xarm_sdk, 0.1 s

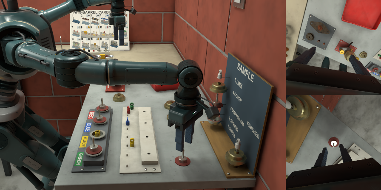R 490 -608 66, 1 1 -100, -82 -57 -1, 39. L 466 120 205, 0 0 -100, 0 -100 0, 110. Base. Camera 186 -1189 504, 27 87 -41, 96 -29 0
right.set_servo_cartesian([489.8, -608.0, 66.2, -179.2, 0.0, -55.4])
right.set_gripper_position(301)
left.set_servo_cartesian([465.7, 119.9, 205.1, 180.0, 0.0, 0.1])
left.set_gripper_position(850)
base.move(0.0, 0.0, 0.0)

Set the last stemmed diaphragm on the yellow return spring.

right.set_servo_cartesian([490.1, -608.9, 59.2, -179.2, 0.0, -55.4])
left.set_servo_cartesian([465.4, 119.8, 204.9, 180.0, 0.0, 0.1])
base.move(0.0, 0.1, 0.0)
